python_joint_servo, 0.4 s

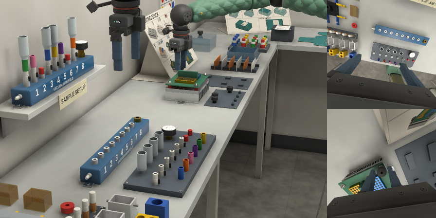R joints 94 50 -98 103 -89 84 -114, 786 -263 92, 0 0 -100, -23 -97 0, 34. L joints -21 121 21 101 118 -82 21, 693 556 329, 0 0 -100, 0 -100 0, 110. Torso joints 640. Base. Camera 195 1803 678, 29 -90 -34, -95 -31 0
right.servo_j([1.633, 0.877, -1.709, 1.793, -1.555, 1.467, -1.994])
right.gripper.move(0.034)
left.servo_j([-0.359, 2.113, 0.362, 1.770, 2.057, -1.423, 0.360])
left.gripper.move(0.110)
torso.move(0.640)
base.move(0.000, 0.000, 0.000)

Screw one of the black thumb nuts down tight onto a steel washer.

right.servo_j([1.644, 0.876, -1.717, 1.793, -1.549, 1.469, -2.804])
right.gripper.move(0.015)
left.servo_j([-0.357, 2.115, 0.363, 1.768, 2.059, -1.427, 0.359])
torso.move(0.637)
